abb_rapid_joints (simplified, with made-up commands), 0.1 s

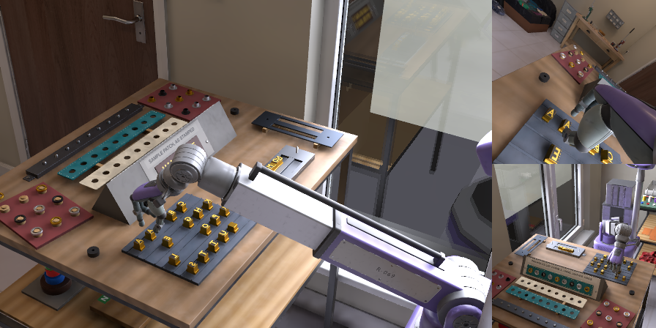R joints -25 117 209 -15 -83 23, 719 276 50, 0 0 -100, 100 0 0, 11, tips 15 26 122, 15 68 123, 6 36 87, -8 31 78, -18 32 71. Torso joints 289. Base. Camera -86 1203 1021, 42 -72 -55, -86 -51 1
MoveAbsJ [-25.0,116.9,209.1,-14.8,-82.8,22.6], v10, fine, tool0;
g_MoveTo 10.9;
Set_thumb [14.8,26.4,122.1];
Set_index [15.1,68.4,122.8];
Set_middle [6.1,36.3,87.1];
Set_ring [-8.4,31.4,78.5];
Set_little [-18.4,32.5,70.7];
Set_torso [289.4];
Set_base [0.0,0.0,0.0];

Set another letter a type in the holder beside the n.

MoveAbsJ [-24.9,116.6,207.0,-14.8,-82.4,22.6], v100, fine, tool0;
g_MoveTo 11.2;
Set_thumb [14.9,26.1,122.2];
Set_index [14.6,68.4,123.4];
Set_middle [6.0,35.7,86.6];
Set_ring [-8.4,31.3,77.4];
Set_little [-18.2,32.6,70.6];
Set_base [0.1,0.0,0.0];
